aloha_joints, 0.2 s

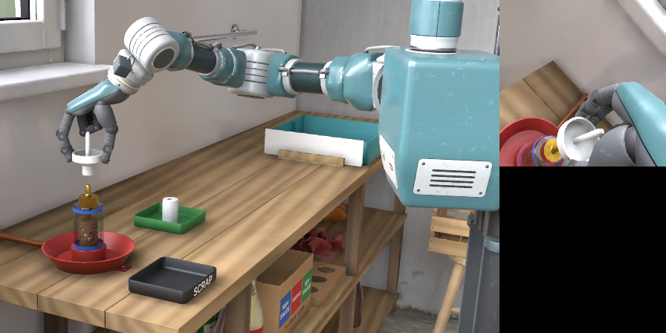R joints 84 43 -74 104 54 -87 64, 602 -121 199, 1 0 -100, 99 -12 1, 44, tips 15 18 124, 24 77 125, 4 77 125, -10 42 56, -22 42 51. Torso joints 622. Base. Camera 306 1106 502, 1 -97 -25, -100 -2 4
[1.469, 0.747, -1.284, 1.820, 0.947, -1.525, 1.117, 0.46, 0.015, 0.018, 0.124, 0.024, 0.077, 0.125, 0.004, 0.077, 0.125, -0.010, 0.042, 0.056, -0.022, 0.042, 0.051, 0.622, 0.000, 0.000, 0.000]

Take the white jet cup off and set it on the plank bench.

[1.471, 0.761, -1.279, 1.835, 0.950, -1.539, 1.130, 0.31, 0.020, 0.065, 0.105, 0.021, 0.051, 0.119, 0.005, 0.052, 0.116, -0.010, 0.044, 0.056, -0.022, 0.042, 0.051, 0.622, 0.000, 0.000, 0.000]
